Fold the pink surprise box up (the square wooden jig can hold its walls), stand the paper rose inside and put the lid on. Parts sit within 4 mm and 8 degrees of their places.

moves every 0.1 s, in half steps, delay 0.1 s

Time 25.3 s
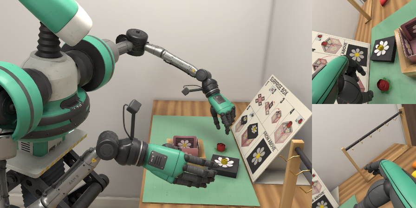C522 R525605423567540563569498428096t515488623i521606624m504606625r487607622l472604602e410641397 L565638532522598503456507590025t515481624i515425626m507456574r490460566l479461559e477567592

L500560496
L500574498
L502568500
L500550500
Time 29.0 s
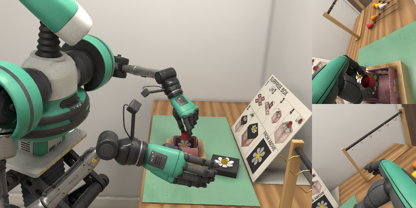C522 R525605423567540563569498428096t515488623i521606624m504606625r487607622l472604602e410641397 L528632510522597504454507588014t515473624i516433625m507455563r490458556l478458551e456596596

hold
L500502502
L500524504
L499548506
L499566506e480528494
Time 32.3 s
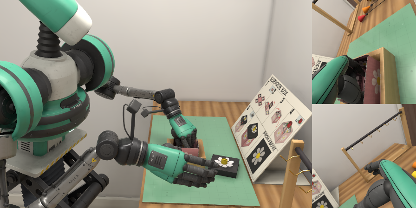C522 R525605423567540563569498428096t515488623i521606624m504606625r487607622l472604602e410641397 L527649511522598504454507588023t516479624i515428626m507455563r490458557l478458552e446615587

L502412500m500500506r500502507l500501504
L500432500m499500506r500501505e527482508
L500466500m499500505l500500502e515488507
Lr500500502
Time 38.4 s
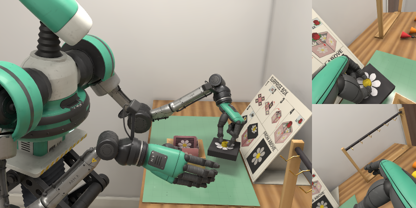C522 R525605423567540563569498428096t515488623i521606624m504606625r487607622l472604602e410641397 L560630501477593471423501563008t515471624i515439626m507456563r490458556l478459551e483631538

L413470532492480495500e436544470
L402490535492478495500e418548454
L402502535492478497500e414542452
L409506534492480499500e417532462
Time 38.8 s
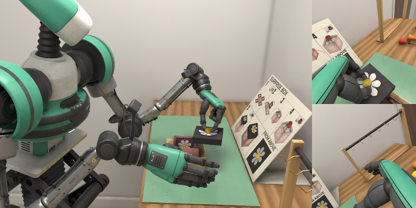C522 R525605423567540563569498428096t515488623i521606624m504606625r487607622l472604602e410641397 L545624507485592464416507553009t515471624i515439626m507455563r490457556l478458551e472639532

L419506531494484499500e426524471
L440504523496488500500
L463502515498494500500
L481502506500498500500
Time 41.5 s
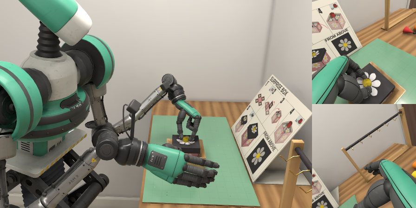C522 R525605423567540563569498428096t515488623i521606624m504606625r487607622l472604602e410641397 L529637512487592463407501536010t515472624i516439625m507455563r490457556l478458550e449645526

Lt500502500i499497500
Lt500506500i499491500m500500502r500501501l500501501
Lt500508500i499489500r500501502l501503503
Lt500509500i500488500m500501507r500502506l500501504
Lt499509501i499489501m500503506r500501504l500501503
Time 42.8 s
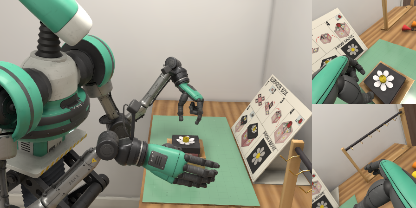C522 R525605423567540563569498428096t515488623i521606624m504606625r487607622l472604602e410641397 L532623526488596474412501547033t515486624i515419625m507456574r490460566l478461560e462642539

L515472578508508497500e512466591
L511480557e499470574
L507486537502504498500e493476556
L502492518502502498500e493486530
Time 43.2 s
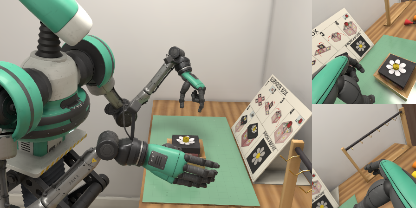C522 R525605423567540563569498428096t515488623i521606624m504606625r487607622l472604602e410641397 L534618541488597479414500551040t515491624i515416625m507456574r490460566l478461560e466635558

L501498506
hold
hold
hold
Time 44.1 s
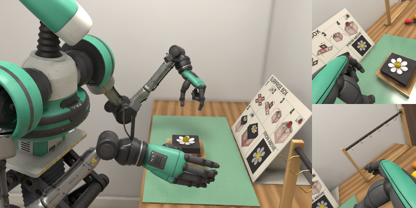C522 R525605423567540563569498428096t515488623i521606624m504606625r487607622l472604602e410641397 L535617542488597480414500552040t515491624i515416625m507456574r490460566l478461560e465633562

done
